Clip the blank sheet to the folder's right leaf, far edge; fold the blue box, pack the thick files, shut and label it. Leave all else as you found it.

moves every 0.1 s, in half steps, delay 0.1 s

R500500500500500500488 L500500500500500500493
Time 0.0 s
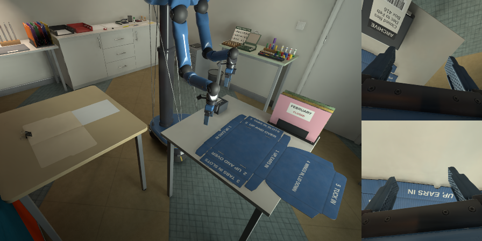C538 R554694509500600500542500591094e515640579 L598669595500600500542500591094e564634664

R506488516492490499500 L508494521501516488500
R516468541479474496475 L521488552503540468486
R520454560473464495500 L527482572503556455500
R521448566469460495470 L530478577503560453478
R523448566469460495500 L530478577505560455500
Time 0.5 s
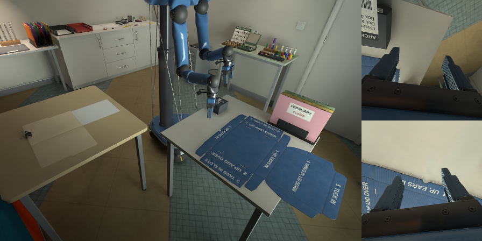C538 R558687518504599485522514596064e511644589 L603666607525597498567485573074e559639673

R527450564469460493485 L528480576508562459492
R529450563469458493500 L528480576510564463500
R529446567467456493486 L528478578512566465492
R529444571467456493500 L526476580513566467500
R530444573467456493485 L524476580515566466492
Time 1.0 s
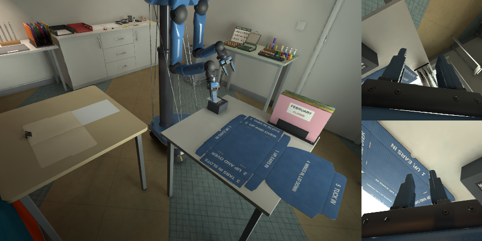C538 R565674535519590462489540591028e497646608 L610661626550584482585455527056e547646701

R529446571467458493500 L522478576515564466500
R527448566469460495500 L521480570513560469500
R526452562473462495486 L519482566511558471492
R526456558475464494500 L516484561511554475500
R524458556475466494500 L516484557511550475500
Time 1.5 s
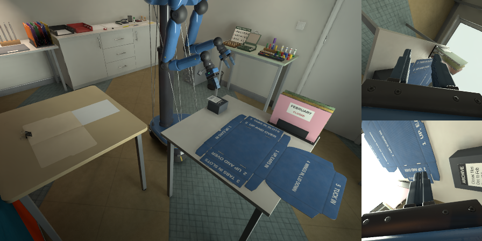C538 R573657556544574448458568561000e479643614 L617654649555571456564430468040e526642719

R516470541481476496500 L512488541508536479500
L506494517
R502498502 L502500504502504498500
hold
hold
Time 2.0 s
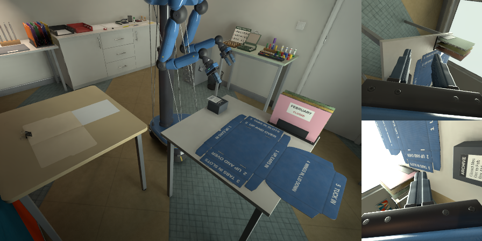C538 R576652563553567447452574547000e473641612 L619652656553567447547425453040e518641714

hold
B500500498
B500500493
B500500487
B500500480
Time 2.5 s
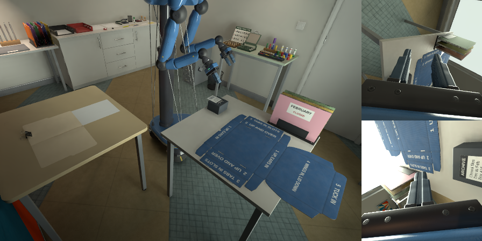C538 R575652562552567447453574548000e472641612 L619652655552567447547425453040e518641714

B500500473
B500500467
B500500461
B500500456
B500500450
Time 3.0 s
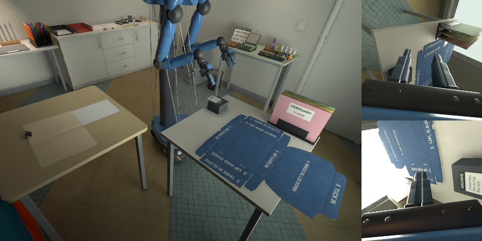C538 R561652554545567441460574553000e467641616 L617652640545567441540426447040e524641712

B500500445
B500500440
B500500435
B500500432
B500500429
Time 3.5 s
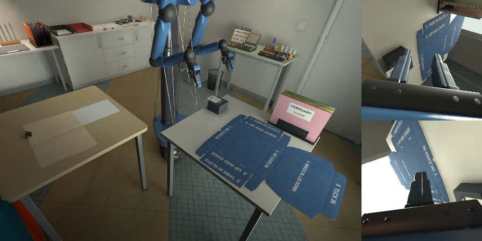C538 R535652544530567432473574561000e458641626 L609652615530567432527426439040e534641706

B500500425
B500500422
B500500421
B500500419
B500500418
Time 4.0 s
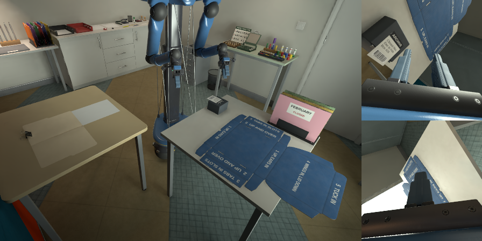C538 R499652540509567426492574567000e449641641 L590652586509567426508426434040e546641696

B500500418
B500500419
B500500419
B500500420
B500500422
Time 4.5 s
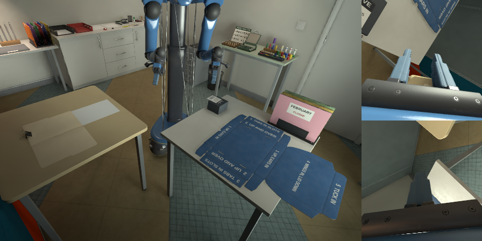C538 R460652548485567427514574566000e445641660 L562652563485567427487426435040e554641681

B500500424
B500500427
B500500431
B500500435
B500500439
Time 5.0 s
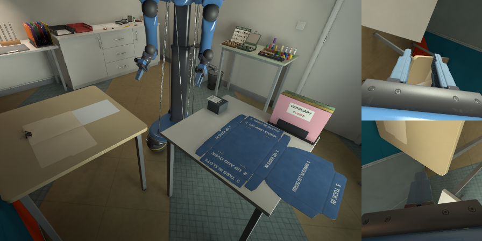C538 R430652565465567434532574559000e447641677 L531652551465567434469426441040e557641666

B500500443
B500500448
B500500453
B500500459
B500500465
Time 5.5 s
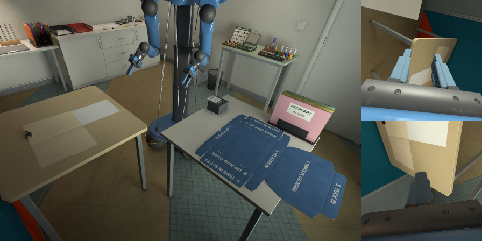C538 R411652583452567443543574551000e451641689 L508652548452567443457426449040e557641655

B500500471
B500500478
B500500485
B500500491
hold
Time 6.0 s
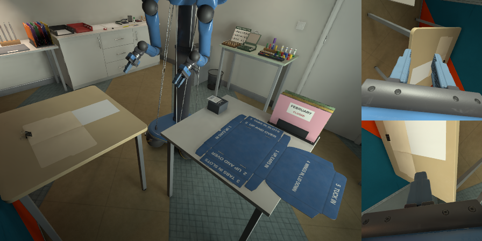C538 R405652591447567448547574547000e454641694 L498652548447567447453426453040e555641649

hold
hold
B500497500
B499489499
B499480499
B498471499
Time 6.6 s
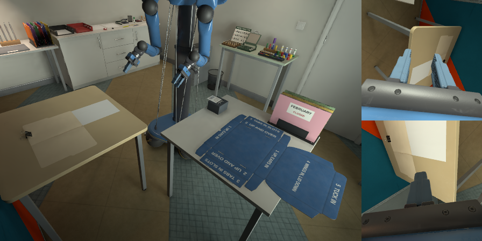C538 R403652592447567448547574547000e453641696 L496652549447567448453425453040e554641650

B498463500
B498456499
B497453499
B497451499
B497450499
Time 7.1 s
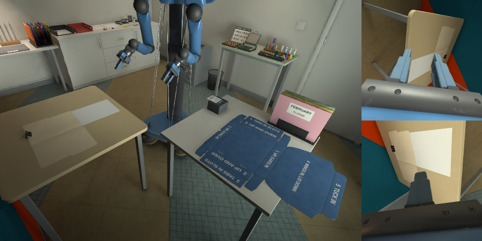C538 R386652602447567448548574547000e434641706 L479652558447567448452425453040e535641660

B497450499
B497453499
B498457500
B498463500
B498471499
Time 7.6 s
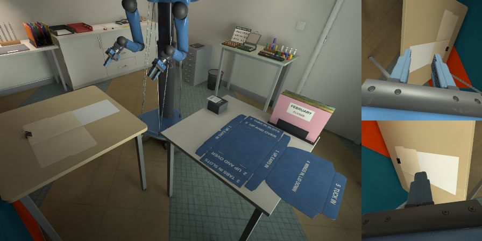C538 R359652617447567448548574547000e410641719 L452652573447567448452426453040e511641673

B499480499
B500489500
hold
hold
hold
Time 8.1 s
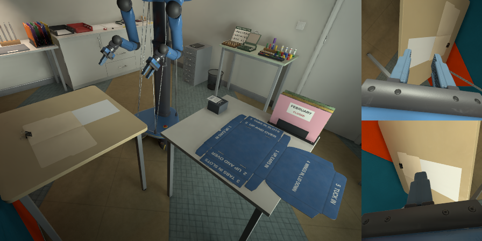C538 R350652622447567448548574547000e402641724 L443652577447567448452426453040e502641677

hold
hold
hold
hold
hold
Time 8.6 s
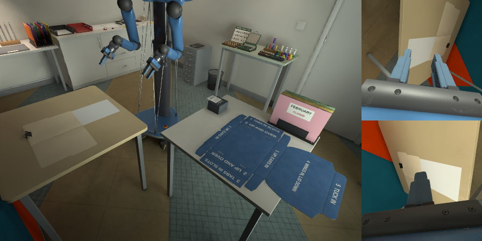C538 R351652621447567448548574547000e402641724 L444652577447567448452426453040e503641677

hold
R502502500 L502502500
R500512500e500514500 L500512500e500514500
R498528500e500530500 L498528500e500530500
R498542500e500538502 L498542500e500538502
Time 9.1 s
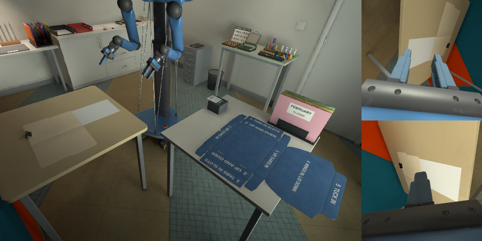C538 R351653621447567448548574547000e402642724 L444654577447567448452426453040e503642677

R500550500e501538506 L500550500e502538504
R502544500e500540502 L502546500e500540502
R502540500e500540500 L502540500e500540500
R500538500e500540500 L500536500e500540500
R498538500e500540500 L498538500e500540500
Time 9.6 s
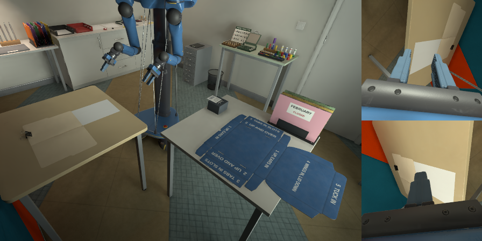C538 R351666621447567448548574547000e402653724 L444666577447567448452425453040e503653678

R500532500e500540496 L500532500e500540498
R500520500e497536494 L500520500e498536496
R500504500
hold
hold
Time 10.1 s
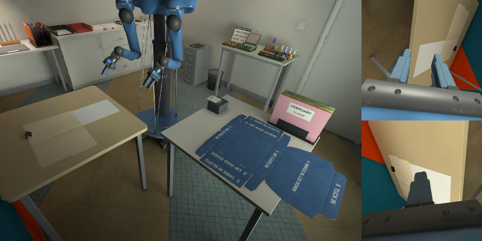C538 R351673621447567448548574547000e402662724 L444673577447567448452425453040e502662677

hold
hold
R490496497500492500500 L457516494
R478492496500484500500 L414530487498502502500
R473490495500482500500 L398534482
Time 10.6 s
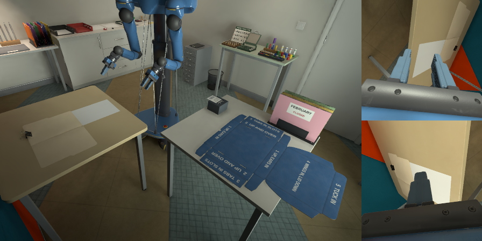C538 R349672621449567446546574549000e403662723 L437675576446567448452425454040e504662675

R475490494500482500500 L398536482
R475488494500482500500 L398536482498502502500
R473488495500482500500 L398534484
R476488496500482500500 L398534484498502502500
R476488496500482500500 L400534484
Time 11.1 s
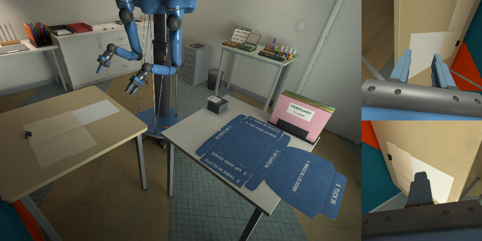C538 R342669619460567438537574556000e407663716 L409685571445565448453424455040e499666657

R476488496500482500500 L400534484498500502500
R476490496500482500500 L398534482498502502500
R476492496500482500500 L398534482498502502500
R476490496500482500500 L400534484498502502500
R476488496500482500500 L400536484498502502500
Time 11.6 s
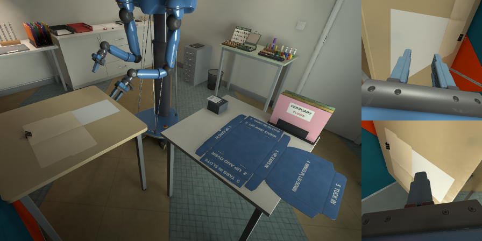C538 R335666618471567432526574562000e405665706 L380695567443563447454422457040e482666643

R478490496500484500500 L406532484498500502500
R486494497 L443518490498500502500
R496498500500498500500 L484504498
hold
hold
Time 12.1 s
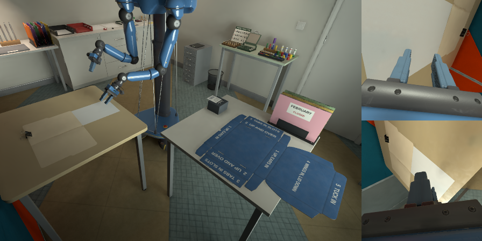C538 R331665618478567429520574564000e400666700 L364701564442562447454421459040e467662636

hold
hold
R498502498 L498502498
hold
L500500498
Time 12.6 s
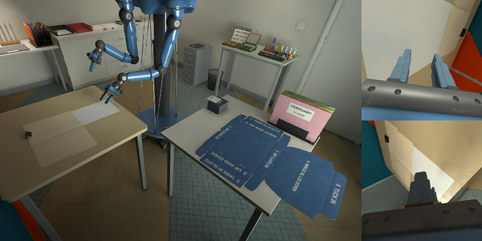C538 R332665618478567429520574564000e400666700 L364701564442562447454421459040e468662636

R500498500
hold
hold
L496522504
L495544507500502500500
L494542505
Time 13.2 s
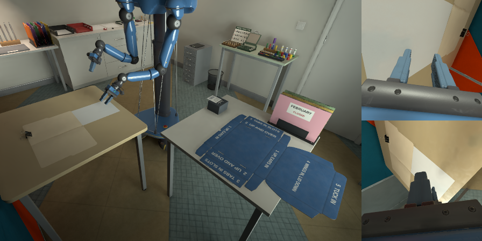C538 R331664618478567429520574564000e399666700 L364703564442562447454421459040e467662636

R500500500 L500528504
L514514515
L529512527
L535510533
L538512534
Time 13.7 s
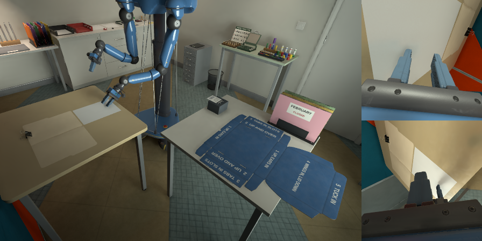C538 R331665618478567429520574564000e399666700 L366708567441561447455420460039e470663637

L536512535
L536510535
L538510534
L535512531
L522510520
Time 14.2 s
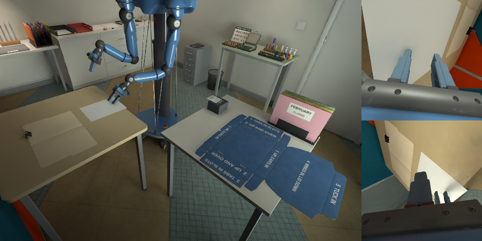C538 R331665618478567429520574564000e399666700 L375708576441560447455420460039e480666644

hold
L504512502
hold
L504508502
L502496500
L504486504
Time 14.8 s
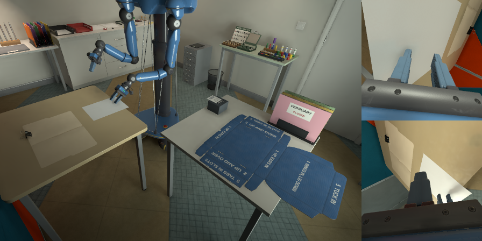C538 R331664618478567429520574564000e399666700 L377708579441561447455420460039e483666646

L531482527
L560490552
L570500559
L562508554
L535524533
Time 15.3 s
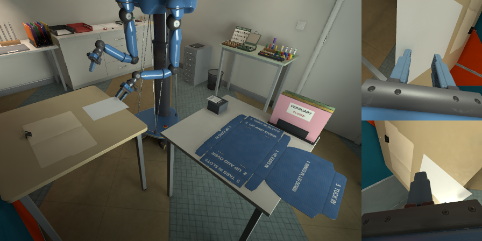C538 R331665618478567429520574564000e399666700 L386706586441562447454421459040e495666652

L511538511
L493534495
L482520484
L471508475
L469500471
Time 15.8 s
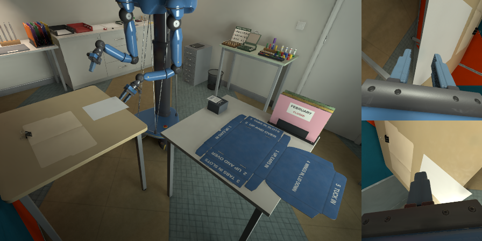C538 R331665618478567429520574564000e399666700 L391713590441561447454421459040e498666653

L478488480
L493482493
L500488500
hold
L500498500
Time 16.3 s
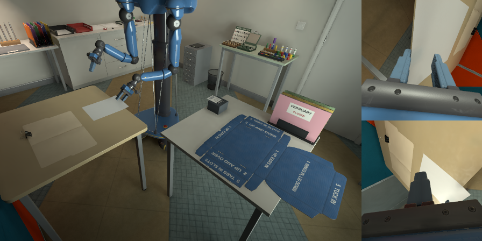C538 R331665618478567429520574564000e399666700 L386711586441562447454421459040e493666651

L500498500500500500460
hold
hold
hold
hold
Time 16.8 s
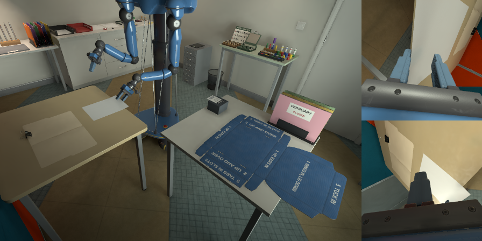C538 R331665618478567429520574564000e399666700 L386711586441562447454421459040e493666651

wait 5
L500500500
hold
hold
L500498502
hold
hold
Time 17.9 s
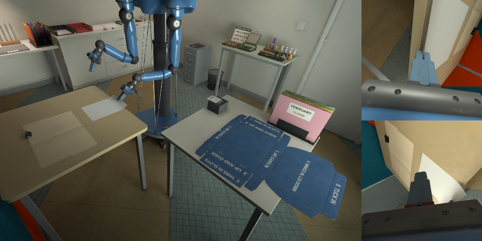C538 R331665618478567429520574564000e399666700 L386711587441562447454421459002e493666651

hold
L495470494
L487440489
L478428486
L468426483
L454424481
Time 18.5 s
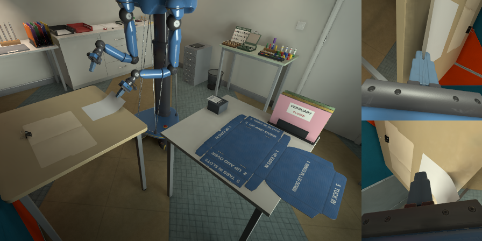C538 R331665618478567429520574564000e399666700 L384700585441562447454421459002e490666649

L439420478
L431418477
L427416475
L425418475
L427420475
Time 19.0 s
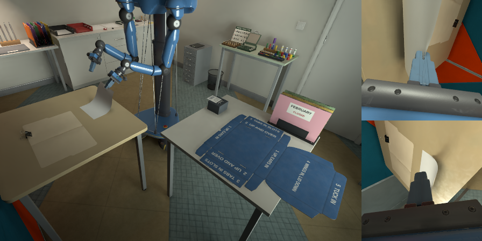C538 R331665618478567429520574564000e399666700 L367678578441562447454421459002e471664641

L427422475
L427426475
L429432475
L431438475
L433442475
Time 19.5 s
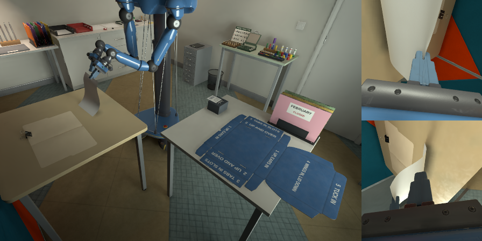C538 R331665618478567429520574564000e399666700 L348659572442562447454421459002e448653631

L433446475
L433448475
L437452476
L462470486
L490490497
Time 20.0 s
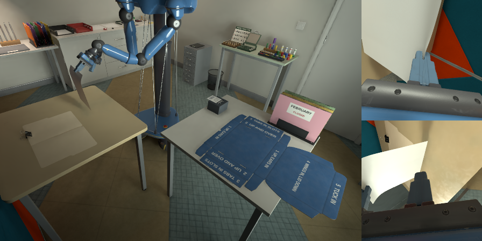C538 R331665618478567429520574564000e399666700 L327642564442562447454421459002e430637624

hold
hold
hold
hold
B501500500
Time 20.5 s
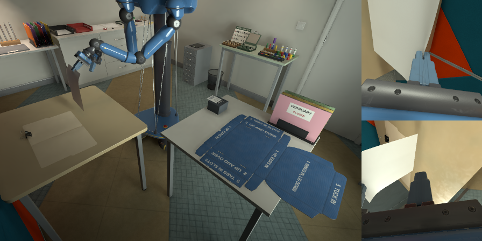C538 R331665618478567429520574564000e399666700 L326641564441562447454421459002e429635623

B506499500
B513498500
B521497500
B527497501
B531497501
